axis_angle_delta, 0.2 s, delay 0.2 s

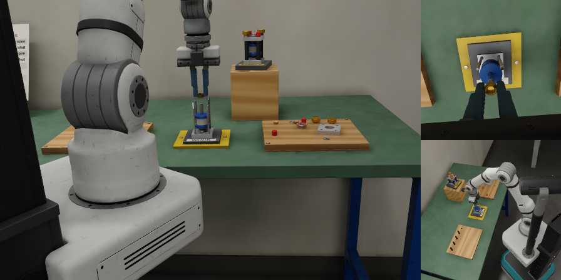R 504 187 141, 0 0 -100, 56 -83 0, 17. Base. Camera -334 -542 383, 72 61 -33, 63 -78 -4

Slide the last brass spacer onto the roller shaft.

position: 0.0 0.0 -2.3; rotation: 0.99 -0.10 -0.05 0.1; gripper: 0.0
base: 0.0 0.0 0.0
